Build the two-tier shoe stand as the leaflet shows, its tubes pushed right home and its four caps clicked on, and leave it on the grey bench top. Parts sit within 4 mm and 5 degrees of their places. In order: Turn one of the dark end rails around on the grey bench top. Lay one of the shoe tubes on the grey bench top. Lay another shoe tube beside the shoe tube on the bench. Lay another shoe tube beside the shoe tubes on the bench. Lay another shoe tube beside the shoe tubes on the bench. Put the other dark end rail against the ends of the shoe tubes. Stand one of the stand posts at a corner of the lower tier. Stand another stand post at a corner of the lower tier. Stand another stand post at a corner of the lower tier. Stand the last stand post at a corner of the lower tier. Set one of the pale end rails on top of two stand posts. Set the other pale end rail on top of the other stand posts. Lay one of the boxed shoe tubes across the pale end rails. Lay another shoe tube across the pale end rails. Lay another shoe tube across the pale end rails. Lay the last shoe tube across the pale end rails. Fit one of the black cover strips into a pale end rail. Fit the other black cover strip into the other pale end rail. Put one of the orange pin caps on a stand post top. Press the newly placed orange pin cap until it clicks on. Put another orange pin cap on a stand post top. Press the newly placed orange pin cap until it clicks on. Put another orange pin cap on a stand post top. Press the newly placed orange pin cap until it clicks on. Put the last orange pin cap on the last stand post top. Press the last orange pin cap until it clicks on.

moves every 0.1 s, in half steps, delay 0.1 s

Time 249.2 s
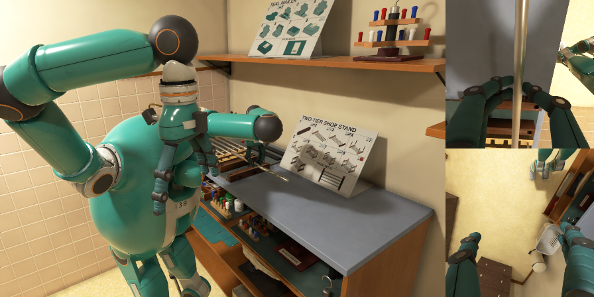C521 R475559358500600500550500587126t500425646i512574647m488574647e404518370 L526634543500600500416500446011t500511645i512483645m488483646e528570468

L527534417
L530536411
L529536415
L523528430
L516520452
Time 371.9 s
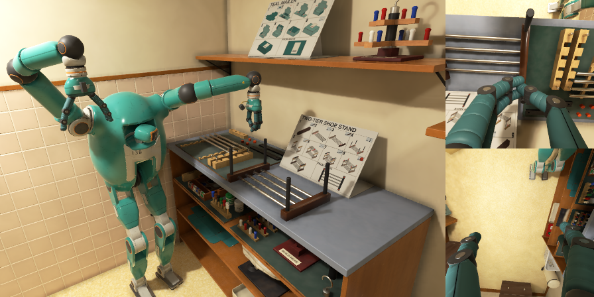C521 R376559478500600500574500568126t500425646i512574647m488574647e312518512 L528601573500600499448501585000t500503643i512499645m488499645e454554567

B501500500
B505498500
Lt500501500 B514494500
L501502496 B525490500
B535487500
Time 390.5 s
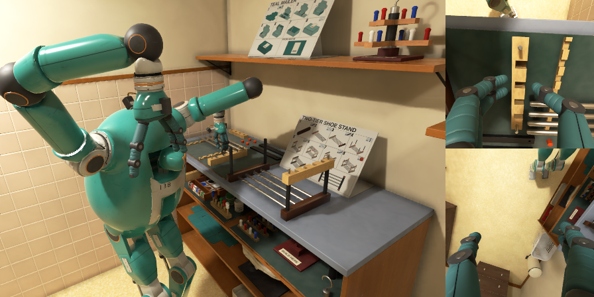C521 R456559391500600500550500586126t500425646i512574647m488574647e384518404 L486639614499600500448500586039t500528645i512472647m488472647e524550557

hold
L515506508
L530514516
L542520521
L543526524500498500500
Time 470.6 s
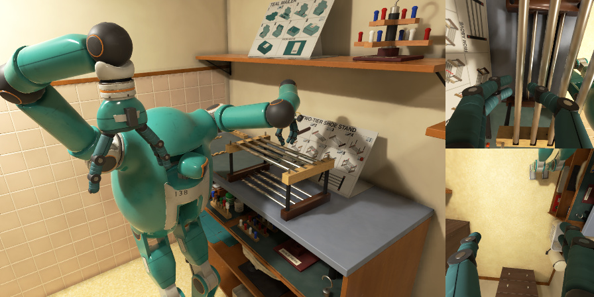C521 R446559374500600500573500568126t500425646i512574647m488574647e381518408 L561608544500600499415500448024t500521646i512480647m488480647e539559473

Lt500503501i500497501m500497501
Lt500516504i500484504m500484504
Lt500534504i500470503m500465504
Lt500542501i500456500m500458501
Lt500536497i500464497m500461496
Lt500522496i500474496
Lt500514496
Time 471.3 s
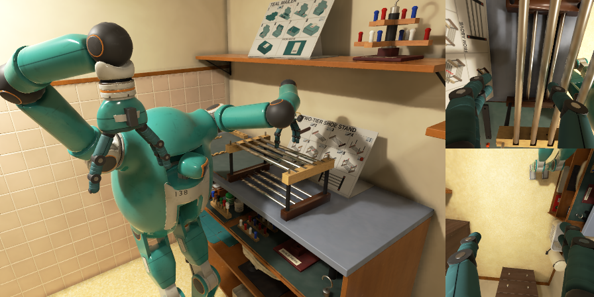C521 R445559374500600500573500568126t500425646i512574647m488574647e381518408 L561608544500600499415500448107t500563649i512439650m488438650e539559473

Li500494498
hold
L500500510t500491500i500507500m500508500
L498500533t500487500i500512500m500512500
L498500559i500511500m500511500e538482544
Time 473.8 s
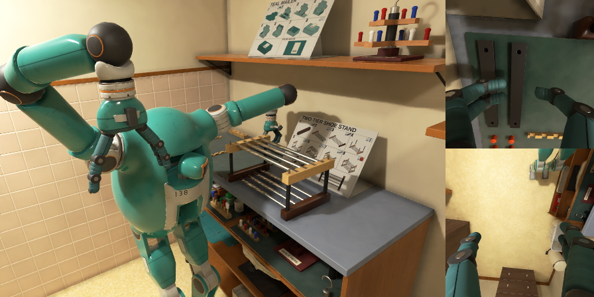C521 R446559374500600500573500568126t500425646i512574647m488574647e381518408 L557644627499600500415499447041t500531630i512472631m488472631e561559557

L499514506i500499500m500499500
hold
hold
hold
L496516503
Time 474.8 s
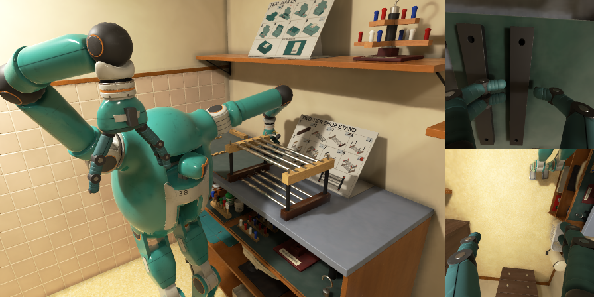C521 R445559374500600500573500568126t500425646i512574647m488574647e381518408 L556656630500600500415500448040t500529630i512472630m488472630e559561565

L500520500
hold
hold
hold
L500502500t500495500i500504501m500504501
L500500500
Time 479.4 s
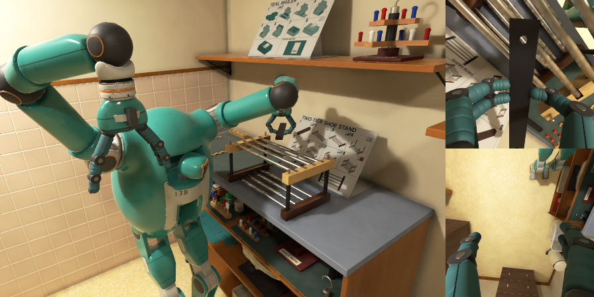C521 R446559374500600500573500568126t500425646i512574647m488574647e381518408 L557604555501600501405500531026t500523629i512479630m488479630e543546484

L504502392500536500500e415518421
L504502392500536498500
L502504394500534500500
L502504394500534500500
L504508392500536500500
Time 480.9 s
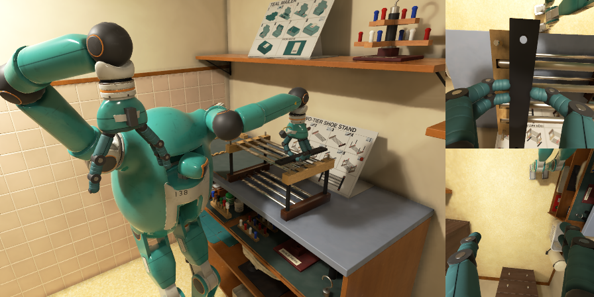C521 R445559374500600500573500568126t500425646i512574647m488574647e381518408 L559608494502600501448500586026t500523629i512479630m488479630e495561453

hold
L512502486
L524504472500500498500
L527504467
L525502469
L515506481
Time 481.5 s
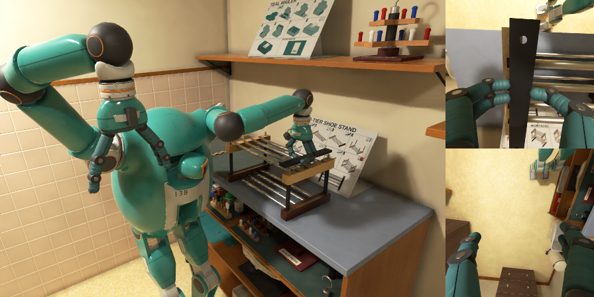C521 R446559374500600500573500568126t500425646i512574647m488574647e381518408 L563609489503600501448500586026t500523629i512479630m488479630e496562453

L505512495
L500514500
L500514500
L500508500
hold
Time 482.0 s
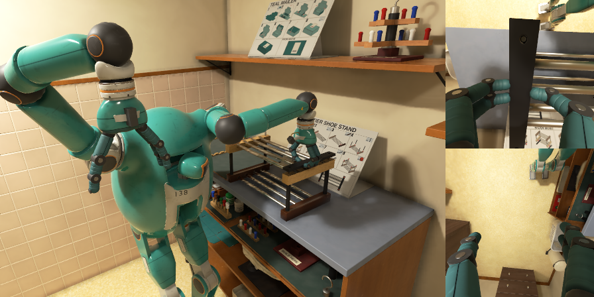C521 R445559374500600500573500568126t500425646i512574647m488574647e381518408 L565612487503600501448500586026t500523629i512479630m488480630e497564453

hold
L500512500e498500500
L502524500
L502518500
L500506502502498500500
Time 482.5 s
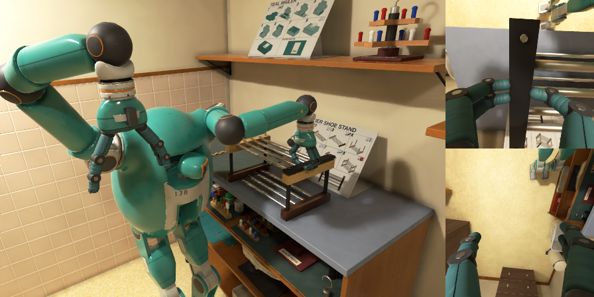C521 R445559374500600500573500568126t500425646i512574647m488574647e381518408 L565615487503600501448501586026t500523629i512479630m488480630e497565453

hold
L500500500500500500500
Lt500490496i500509497m500509496
Lt500497499i500503499m500503499
Lt500501500i500499500m500499500
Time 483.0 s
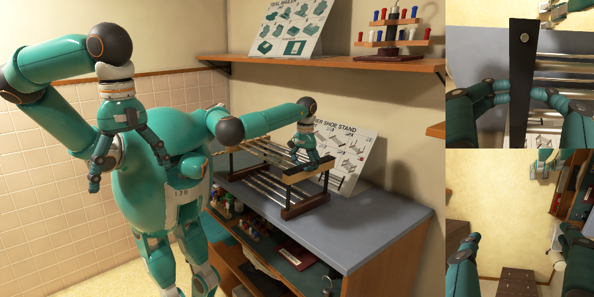C521 R445559374500600500573500568126t500425646i512574647m488574647e381518408 L565616487503600502448500585026t500523629i512479630m488479630e497565453

L500502500t500502500i500498500m500498500
Lt500503500i500497500m500497500
Lt500504500i500496500m500496500
Lt500505500i500495500m500495500
Lt500503500
hold
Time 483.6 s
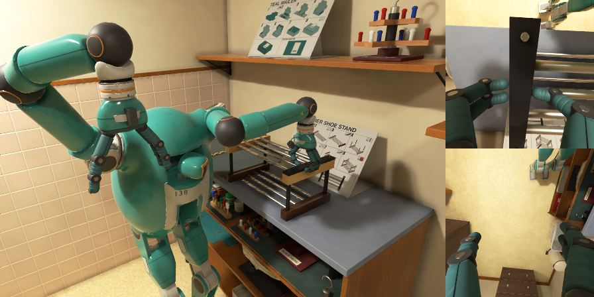C521 R446559374500600500573500568126t500425646i512574647m488574647e381518408 L565616487503600502448500585036t500528629i512475630m488475631e497566453

hold
L500496500
L500484500
L500468500
L500454500
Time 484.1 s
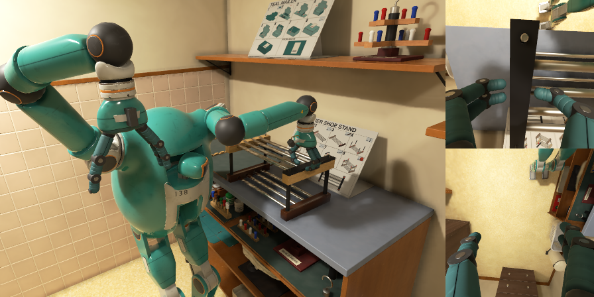C521 R446559374500600500573500568126t500425646i512574647m488574647e381518408 L565613487503600502448500585040t500530629i512472630m488472631e497565453

L500446500
L500452500
L500466500
L500482500
hold
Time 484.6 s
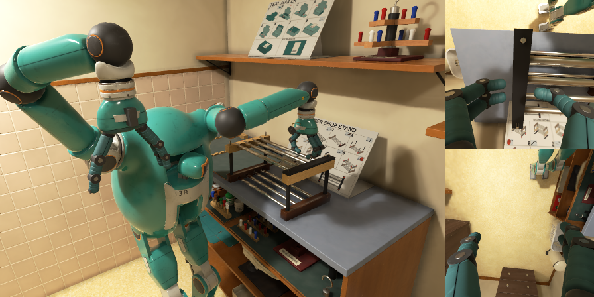C521 R445559374500600500573500568126t500425646i512574647m488574647e381518408 L565602487503600502448500585040t500530629i512472630m488472631e497559454

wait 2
B497500500
B487502500
B473504500
B459506500
B448508500
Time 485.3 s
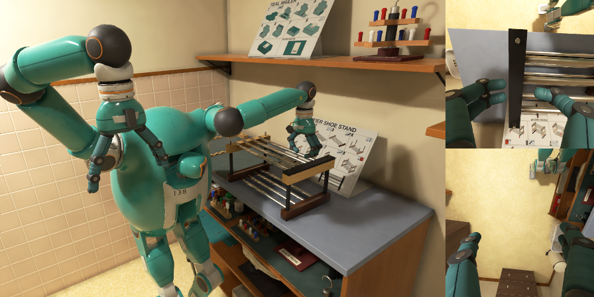C521 R443560377500600500573500568126t500425646i512574647m488574647e378518412 L563602490502600502448499585040t500530629i512472630m488472631e494558458

B441509500
B439509500
B441508500
B446508500
B454507500
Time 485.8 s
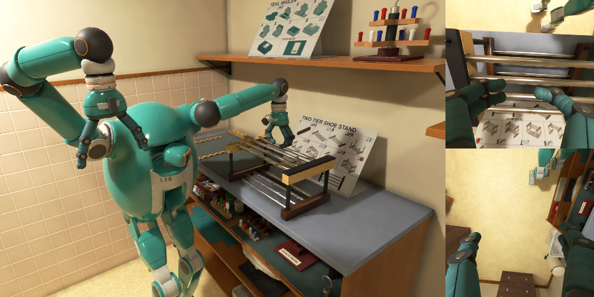C521 R425559404500600500573500568126t500425646i512574647m488574647e361518437 L545602517503600502448500585040t500530629i512472630m488472631e477558484

B465505500
B479503500
hold
hold
hold
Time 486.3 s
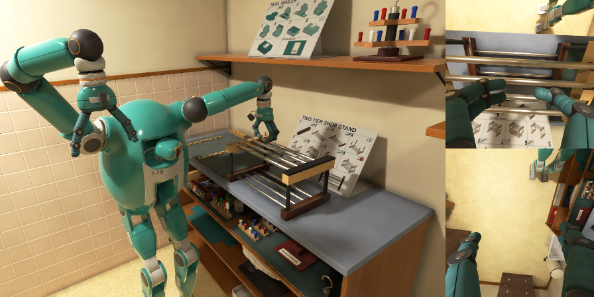C521 R415559418501600499573500568126t500425646i512574647m488574647e352518451 L535602531503600501448501585040t500530629i512472630m488472631e468558498

hold
hold
hold
hold
hold
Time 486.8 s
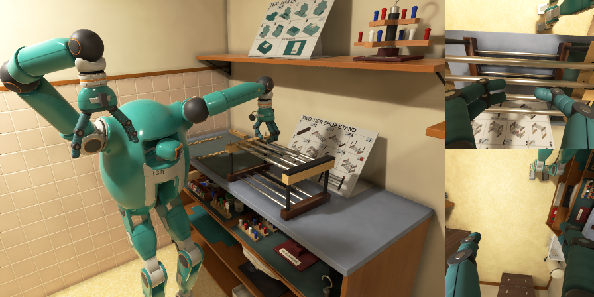C521 R416559417500600500573500568126t500425646i512574647m488574647e352518451 L536602530503600501448500585040t500530629i512472630m488472631e468558497

hold
hold
L506502521500508500500
L514504546500516500500
L524508571500524500500
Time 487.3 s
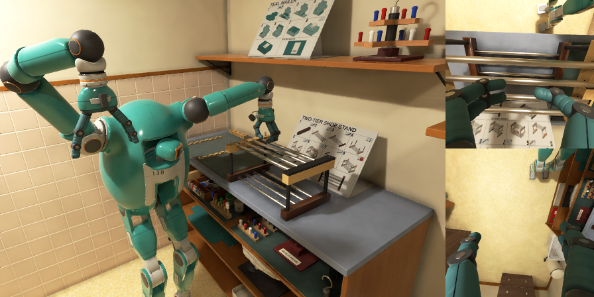C521 R416559417500600500573500568126t500425646i512574647m488574647e352518451 L536602531503600502450500587040t500530629i512472630m488472631e469558497

L529510588500530500500
L531510596502534500500e574472530
L531508598502534500500e575470536
L531508598502534500500e579472543
L532508600502534500500e578474550
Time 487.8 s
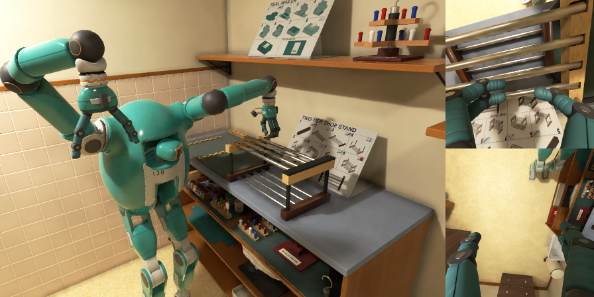C521 R416559417500600500573500568126t500425646i512574647m488574647e352518450 L544604554502600501475500597040t500530629i512472630m488472631e487552504

L532510600502536500500
L533510598500536500500
L533510596500534500500
L529510598502534500500
R500500500 L519512598502536500500
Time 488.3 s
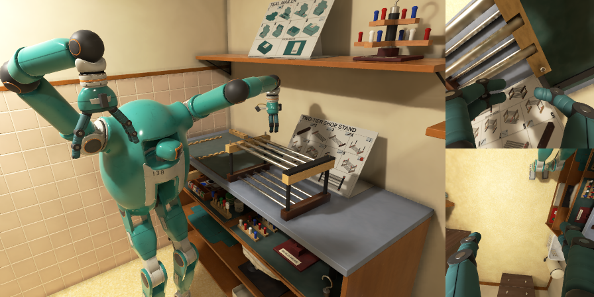C521 R416559417500600500573500568126t500425646i512574647m488574647e352518451 L552607581502600500507500600040t500530629i512472630m488472631e508546520

L507516600502536500500
L492522597502536500500e543484574
L484530594502536500500
L489542591502534500500
L501552587502532500500
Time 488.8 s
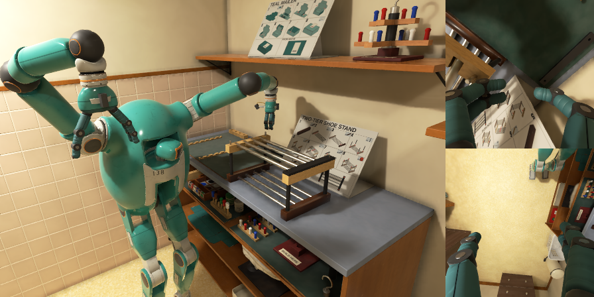C521 R416559417500600500573500568126t500425646i512574647m488574647e352518451 L553612607501600500539499592040t500530629i512472630m488472631e521542540

L510558583500530500500
L514562583500528500500
L514562583502528500500
L514562581502530500500
L514562581500530500500
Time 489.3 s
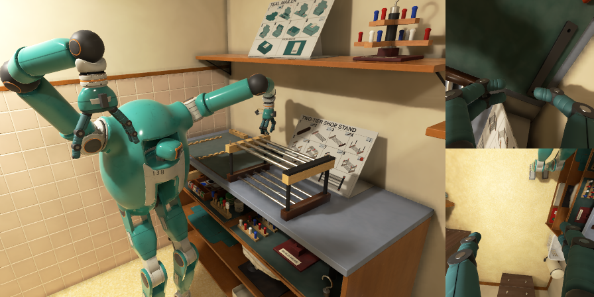C521 R416559417500600500573500568126t500425646i512574647m488574647e352518451 L555627630500600500563500578040t500530629i512472630m488472631e531548562

L514562581500528500500
L514560579502528500500
L513556573502526500500
L510544559502522500500
L507532541502514500500
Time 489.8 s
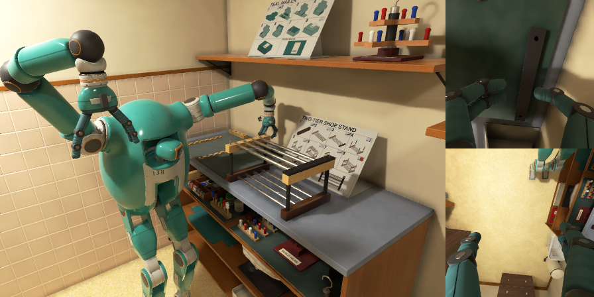C521 R416559417500600500573500568126t500425646i512574647m488574647e352518451 L558644651499600500581501558040t500530629i512472630m488472631e535558586

L505516519500508500500
hold
L500500500
hold
L502502498
L505518493
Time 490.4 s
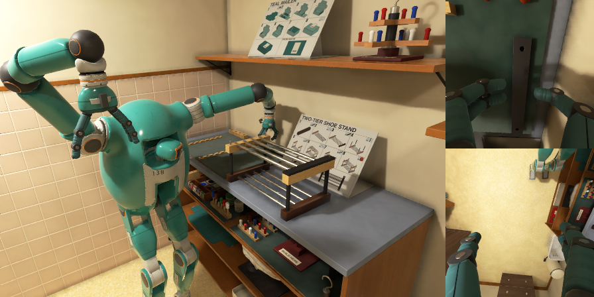C521 R416559417500600500573500568126t500425646i512574647m488574647e352518451 L559648657499600500585501552040t500530629i512472630m488472631e535561592

L508534488
L508542490
L507544495
L502540498
L500534500
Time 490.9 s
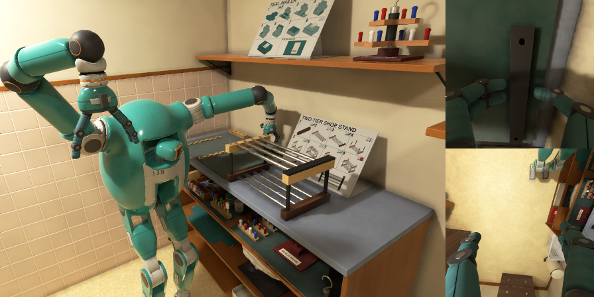C521 R416559417500600500573500568126t500425646i512574647m488574647e352518451 L561656655499600500585501552040t500530629i512472630m488472631e535565593

L500520500
L500508500
hold
Lt500499501
Lt500494501i500503501m500503501
L500504500i500504501m500504501
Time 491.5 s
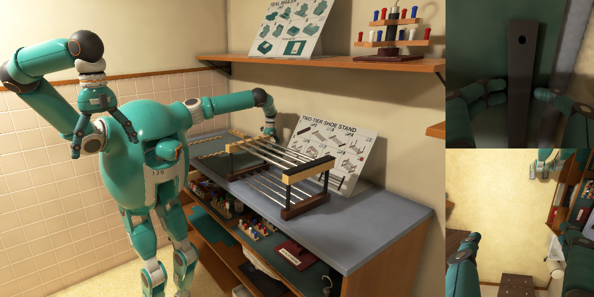C521 R416559416500600500573500568126t500425646i512574647m488574647e352518451 L561660655499600500585500552040t500530629i512472630m488472630e535568594

L500502500
Li500505500m500505500
Lt500498500i500505500m500505500
Li500505500m500505500
Lt500503500i500502500m500500501
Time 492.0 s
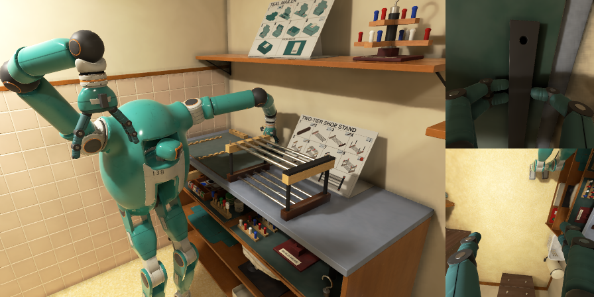C521 R416559417500600500573500568126t500425646i512574647m488574647e352518451 L561660655499600500585500552030t500524629i512477630m488477631e535567594

Lt500497498i500503498m500503498
Lt500491496i500507497m500507497
Lt500486493i500510495m500510495
Lt500488494i500509496
Lt500487495i500511496m500511496
hold
L500496500
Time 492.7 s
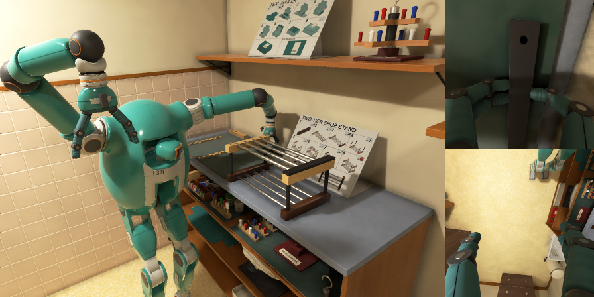C521 R416559417500600500573500568126t500425646i512574647m488574647e352518451 L561661655499600500585500552026t500523628i512479629m488479629e535567594

L500494500m500511496
L500488500
L500482500
L500476500
L500474500
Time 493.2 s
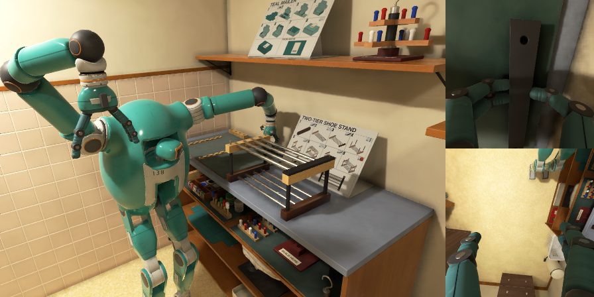C521 R416559417500600500573500568126t500425646i512574647m488574647e352518451 L561658655499600500585500552026t500523629i512479630m488479630e535566593

L500482500
hold
hold
hold
L477492498500508500500
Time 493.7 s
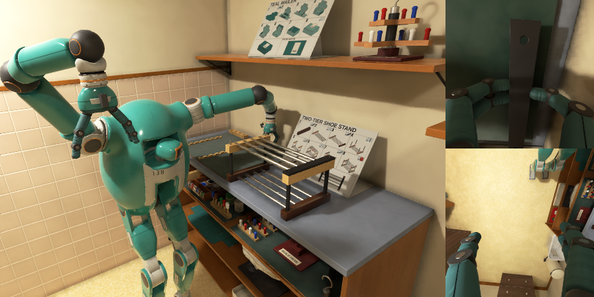C521 R416559417500600500573500568126t500425646i512574647m488574647e352518451 L561655655499600500585501552026t500523629i512479630m488479630e535564592

L450484494500516500500
L425476491500524500500
L409470489500528500500
L401466489500532500500
L400466487500534500500
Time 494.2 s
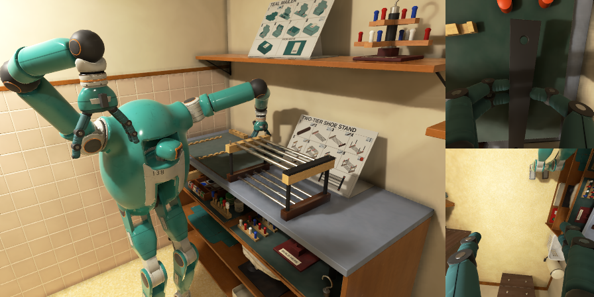C521 R416559417500600500573500568126t500425646i512574647m488574647e352518451 L544649653500600501593500536026t500523629i512479630m488479630e534556589

L406464482498534500500
L414462474498536502500
L427464468498538502500
L439464464500538502500
L448464458500538502500
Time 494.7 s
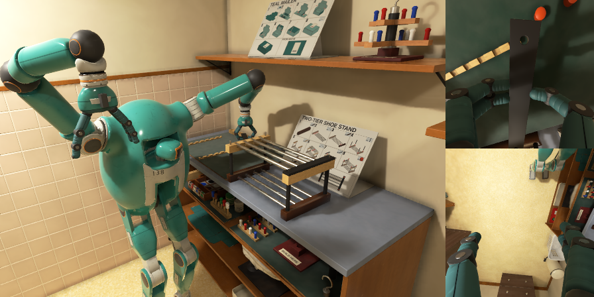C521 R416559417500600500573500568126t500425646i512574647m488574647e352518451 L521639647499600500600501503026t500523629i512479630m488479630e531544583

L453464453498538500500
L461462448498538500500
L470462444498538502500
L479462439498538502500
L487462435498536500500
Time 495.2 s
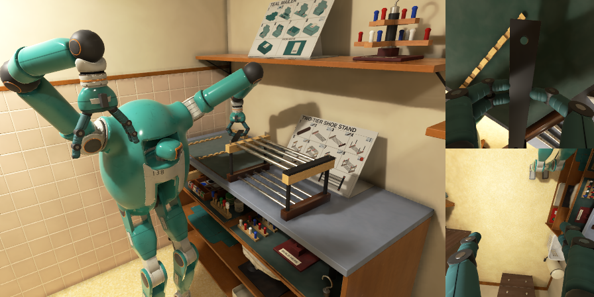C521 R416559417500600500573500568126t500425646i512574647m488574647e352518451 L511629633498600500595502469026t500523629i512479630m488479630e527535571

L494464432498536500500
L502466431498538502500
L515464424498536502500
L526462416498534500500
L538462412496534501500
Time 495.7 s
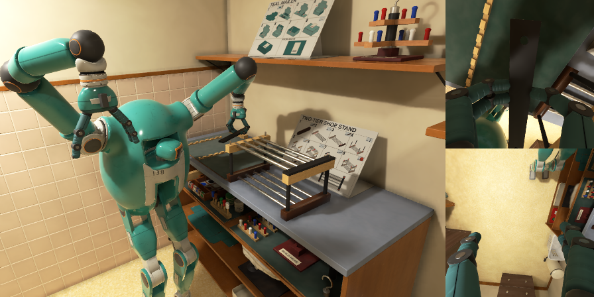C521 R416559417500600500573500568126t500425646i512574647m488574647e352518451 L512619614498600500579502439026t500523629i512479630m488479630e517528549

L545464411496534501500
L548468415498532500500
L545470419498530500500
L537476435498524500500
L526482453498516500500
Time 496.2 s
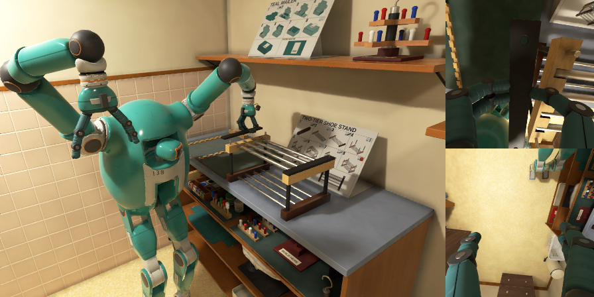C521 R416559417500600500573500568126t500425646i512574647m488574647e352518451 L523611591497600499558501418026t500523629i512479630m488479630e500527527

L514490477498508500500
L505496493
hold
hold
L505502485
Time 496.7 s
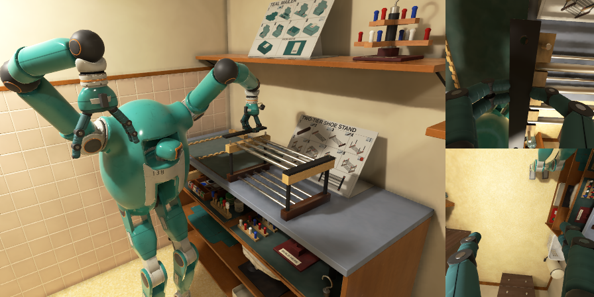C521 R416559417500600500573500568126t500425646i512574647m488574647e352518451 L526609586497600499553501415026t500523629i512479630m488479630e496528523

L513502469
L516502463502502502500
L515502467
L509506480
L503510493
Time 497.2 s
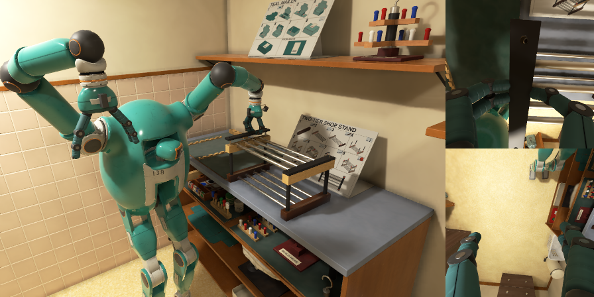C521 R416559417500600500573500568126t500425646i512574647m488574647e352518451 L529610579496600500552502415026t500523629i512479630m488479630e493531518

L500514500m500512494
L500514502
L500508500
L500502500
hold
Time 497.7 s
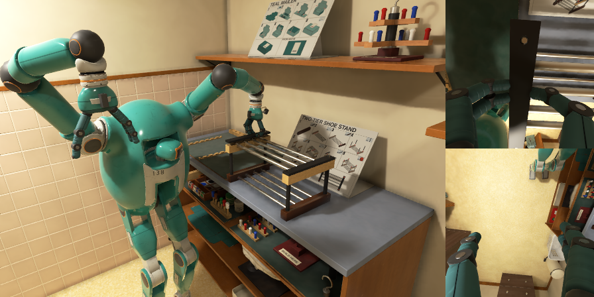C521 R416559417500600500573500568126t500425646i512574647m488574647e352518451 L529612579496600500553502415026t500523629i512479630m488479630e494532518

hold
L500512500
L500524500
L500518500
L500506500
hold
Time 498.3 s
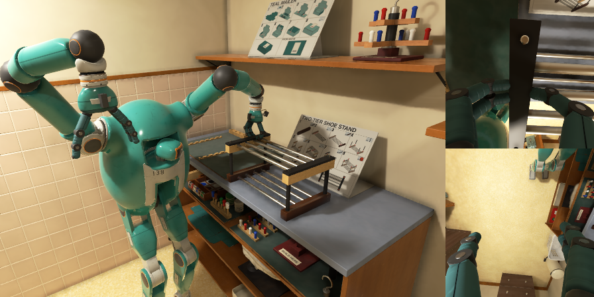C521 R416559417500600500573500568126t500425646i512574647m488574647e352518451 L529615579496600500553502415026t500523629i512479630m488479630e495533518

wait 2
Lt500494498i500506499m500506498
Lt500500501i500501500m500501500
Lt500502500i500499500m500499500
Lt500502500i500497500m500497500
Lt500503500i500496500m500496500
Lt500504500i500494500m500494500
Lt500504500
Lt500502500m500497500
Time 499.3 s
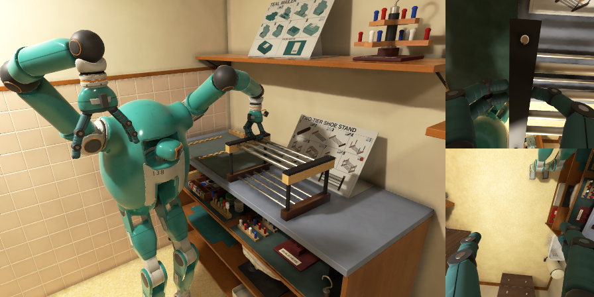C521 R416559417500600500573500568126t500425646i512574647m488574647e352518451 L529616579496600500553502415035t500527629i512475630m488475630e495534518

hold
hold
L500488502
L500466502
L502460524t500497500
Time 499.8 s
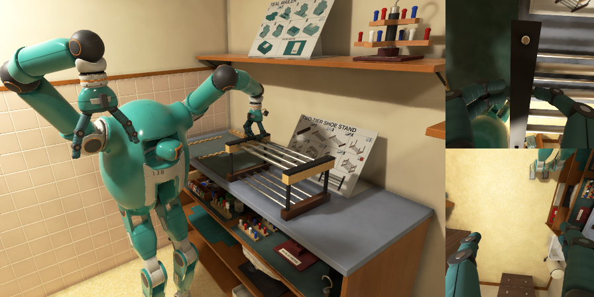C521 R416559417500600500573500568126t500425646i512574647m488574647e352518451 L529614579496600500553502415040t500529629i512472630m488472630e495533518

L502472560t500494499i500503499m500503499
L504492591t500497500i500503500m500503500
L506506603t500497500i500502500
L506514605t500493497i500506498m500506498
L506520605t500500501i500502501m500501501
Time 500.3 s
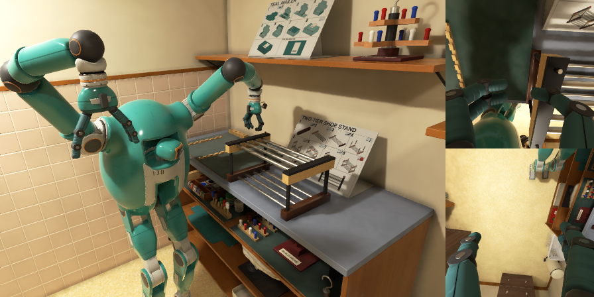C521 R416559417500600500573500568126t500425646i512574647m488574647e352518451 L530610599496600499553501415033t500524629i512475630m488475630e504527531

L508528602502494498500t500499500i500503500m500503500
L511534600502482498500t500504502i500499502m500499501
L512540595502474500500i500499501
L512544593502472500500
L514546593502470498500
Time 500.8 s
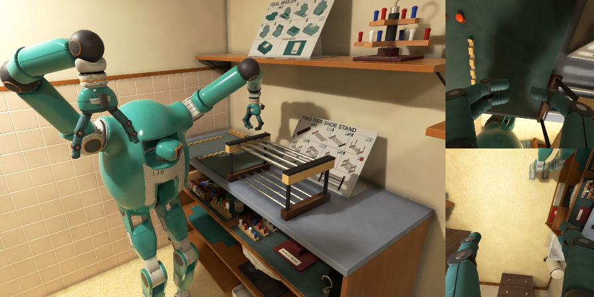C521 R416559417500600500573500568126t500425646i512574647m488574647e352518451 L533618625496600499564502423031t500524629i512477631m488477630e521530555

L514548593502470498500
L514548593502472498500
L514546593502472500500
L514546593502470500500
L514548593502470498500
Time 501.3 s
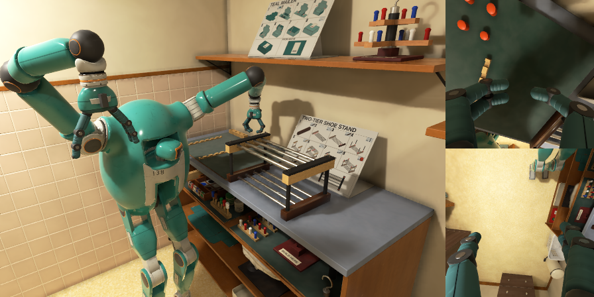C521 R416559417500600500573500568126t500425646i512574647m488574647e352518451 L536631651497600499582502443031t500525629i512476631m488477630e529541581

L514548593502472498500
L514546593502472498500
L514546591502472500500
L513546589502472500500
L513540577504476497500
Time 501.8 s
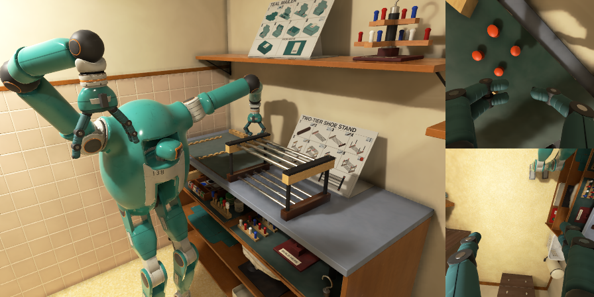C521 R416559417500600500573500568126t500425646i512574647m488574647e352518451 L540644675498600499594502467031t500525629i512476631m488477630e527552607

L510528557504482497500
L506516535502490500500
L503506516
hold
hold
